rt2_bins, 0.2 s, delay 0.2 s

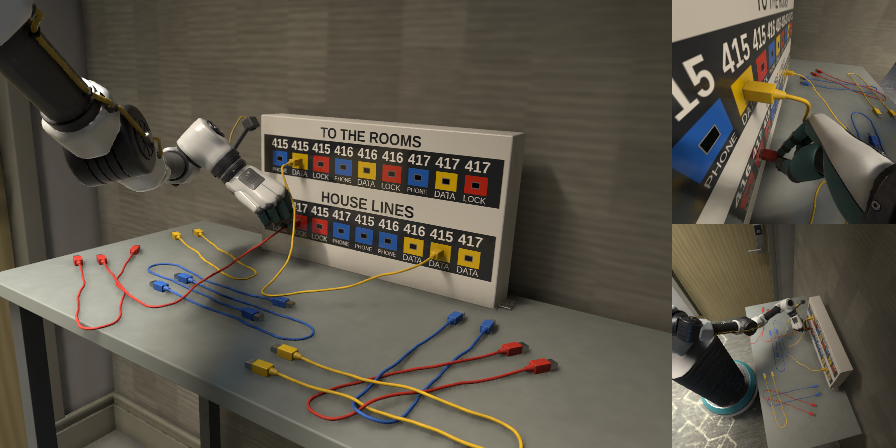R 494 -577 937, 29 -46 -84, -85 -53 -1, 0, tips 12 39 124, 16 56 127, 6 44 67, -10 41 60, -21 41 54. Base. Camera -546 -392 1219, 93 -26 -26, -26 -97 3

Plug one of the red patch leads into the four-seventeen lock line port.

0 130 127 128 128 127 128 255 128 130 128 128 127 128 128 128 128 128 128 129 128 127 129 128 128 128
